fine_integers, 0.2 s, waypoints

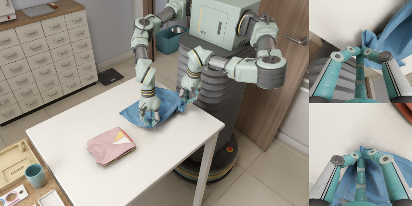R 580 99 893, 2 18 -98, 0 -98 -18, 2, tips 0 -5 147, 8 7 147, -8 6 147. L 378 117 931, 0 -14 -99, 97 -24 3, 0, tips 0 8 147, 7 -4 148, -7 -5 148. Base. Camera 1070 662 1642, -51 -57 -65, -74 67 0
58025,9906,89271,-29639,5,-349,177,0,-506,14708,845,736,14699,-825,631,14673,37816,11746,93113,23918,18628,-1335,43,0,820,14732,670,-443,14752,-675,-502,14772,0,0,0

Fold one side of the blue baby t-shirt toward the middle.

57991,9708,89425,-29127,14,-325,3263,0,2161,12832,-2307,-1305,12007,2173,-1227,12032,37833,11319,94073,24197,18847,-962,3714,0,-1961,12853,-2505,1480,11884,2656,1592,11798,17,0,0
